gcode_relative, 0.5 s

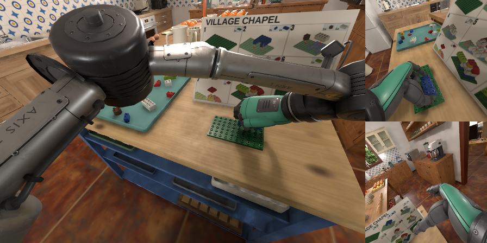R 465 -318 427, 73 43 -54, 50 -87 -1, 96, tips 15 -12 123, 21 106 124, 4 106 125, -13 107 122, -28 104 102. L 550 -69 53, 43 -8 -90, -16 -99 1, 38, tips 15 -11 124, 15 -83 125, 7 -45 63, -10 -43 56, -22 -42 51. Base. Head 16 26. Camera 228 25 336, 68 25 -69, 26 -96 -9

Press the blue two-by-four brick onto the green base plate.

T2 G91 G1 X-0.1 Y-0.1 Z-0.9 A0.0 B0.0 C0.0 S23.2
